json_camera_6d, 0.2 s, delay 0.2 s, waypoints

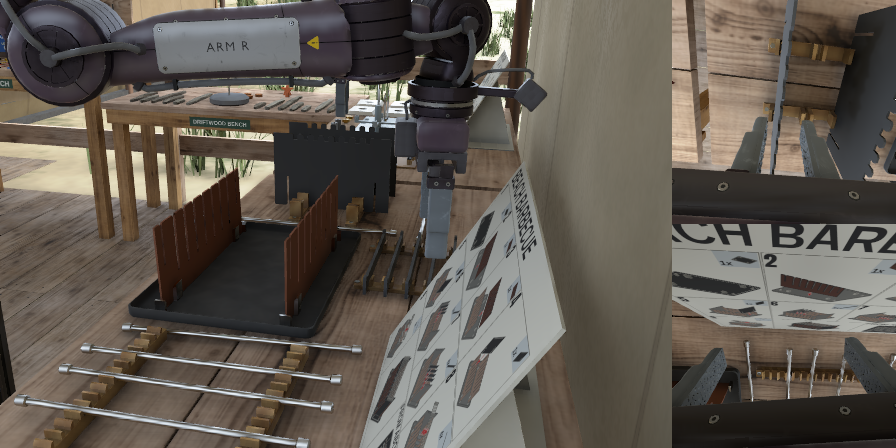R 104 1 697, -2 94 34, -8 34 -94, 110. L 13 -253 1439, -2 94 33, -17 32 -93, 30. Base. Camera 457, 2 -94 -34
{"right": {"position": [0.104, 0.001, 0.697], "rotation": [0.997, 0.045, -0.066, -0.078, 0.338, -0.938], "gripper": 0.110}, "left": {"position": [0.013, -0.253, 1.439], "rotation": [0.985, 0.075, -0.157, -0.173, 0.323, -0.930], "gripper": 0.030}, "base": [0.000, 0.000, 0.000]}

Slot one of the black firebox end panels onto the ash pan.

{"right": {"position": [0.103, 0.001, 0.697], "rotation": [0.997, 0.044, -0.067, -0.078, 0.339, -0.937], "gripper": 0.110}, "left": {"position": [0.018, -0.254, 1.450], "rotation": [0.979, 0.085, -0.187, -0.204, 0.326, -0.923], "gripper": 0.030}, "base": [0.000, 0.000, 0.000]}
